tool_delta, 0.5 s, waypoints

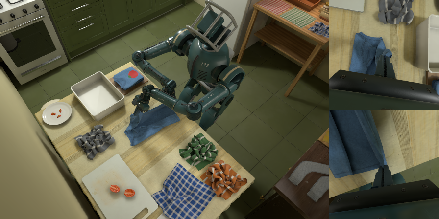R 28 1367 1034, -8 99 13, -56 -15 82, 3. L -176 1283 872, -43 88 -21, -52 -5 85, 3. Base. Camera 2180, 1 82 58, 100 -1 0

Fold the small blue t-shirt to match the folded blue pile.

R500484507489501500501 L487455526507500481501 B500500500
